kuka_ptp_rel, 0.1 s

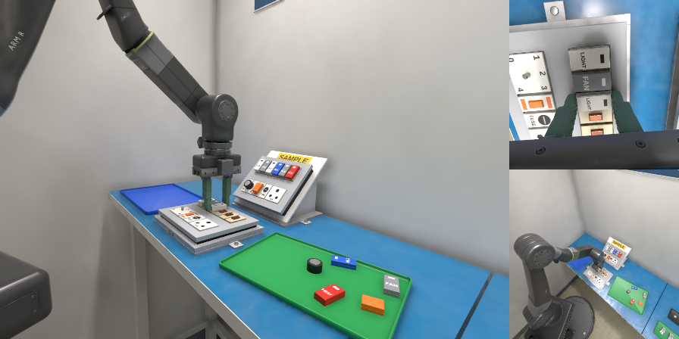R joints 24 40 90 0 50 -88, 476 -254 51, 0 0 -100, 90 -44 0, 41. Torso joints 453. Camera -59 -587 248, 90 40 -17, 41 -91 4

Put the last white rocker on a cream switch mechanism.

PTP_REL {A1 0.01, A2 0.31, A3 0.08, A4 0.00, A5 -0.38, A6 -0.01}
GRIP(31.3)
